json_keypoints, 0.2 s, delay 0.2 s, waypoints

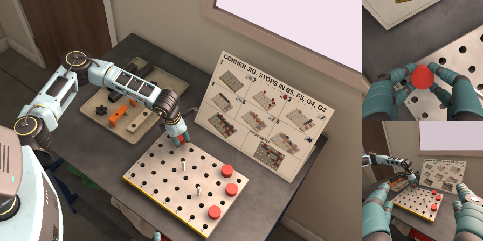R 439 -128 321, 31 94 -15, 95 -32 -2, 112, tips 19 -66 131, 19 66 131, -19 66 131, -19 -66 131. L 501 334 63, 20 3 -98, 24 -97 2, 18, tips 19 16 130, 19 -18 130, -19 -17 131, -19 16 130. Base. Camera 382 -401 1192, 10 58 -81, 99 -16 0
{"right": {"points": [401.7, -241.1, 338.3, 376.8, -107.5, 322.1, 501.6, -149.4, 319.4], "thumb": [18.6, -65.8, 131.2], "index": [18.6, 65.7, 131.2], "middle": [-18.6, 65.7, 131.2], "ring": [-18.6, -65.7, 131.2]}, "left": {"points": [477.1, 329.7, 180.3, 505.7, 315.1, 63.1, 496.5, 352.4, 62.5], "thumb": [19.4, 16.4, 130.1], "index": [18.6, -18.2, 130.2], "middle": [-18.6, -17.2, 130.6], "ring": [-18.6, 16.3, 130.1]}, "base": [0.0, 0.0, 0.000]}

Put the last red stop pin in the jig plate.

{"right": {"points": [401.4, -241.2, 338.4, 376.5, -107.5, 322.2, 501.3, -149.5, 319.6]}, "left": {"points": [477.0, 329.7, 174.3, 504.1, 321.8, 57.0, 498.1, 345.7, 56.6], "thumb": [18.9, 2.7, 125.1], "index": [20.6, 3.8, 120.2], "middle": [-16.6, 5.8, 119.6], "ring": [-16.6, -3.7, 121.1]}}
